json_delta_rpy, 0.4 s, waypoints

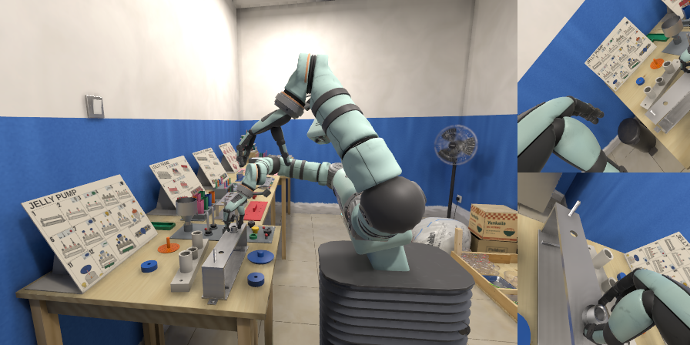R 516 75 109, 2 0 -100, 76 65 2, 17, tips 12 19 104, 13 60 105, 6 36 61. L 365 363 382, 0 0 -100, -100 0 0, 81, tips 13 10 103, 18 -89 104, 3 -90 105. Base. Camera 286 951 467, 15 -97 -18, -99 -15 -2

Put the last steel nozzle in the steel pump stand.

{"right": {"position": {"x": 2.6, "y": -4.9, "z": 24.9}, "rotation": {"roll": -0.2, "pitch": 0.6, "yaw": 0.0}, "thumb": {"thumb_x": 0.1, "thumb_y": -0.7, "thumb_z": 0.0}, "index": {"index_x": -0.6, "index_y": 0.5, "index_z": 0.0}, "middle": {"middle_x": 0.0, "middle_y": -0.1, "middle_z": 0.3}}, "left": {"position": {"x": -0.3, "y": 0.0, "z": 0.1}, "rotation": {"roll": 0.1, "pitch": 0.0, "yaw": 0.0}}, "base": {"forward": -0.1, "left": 0.0, "turn_left": 0.0}}
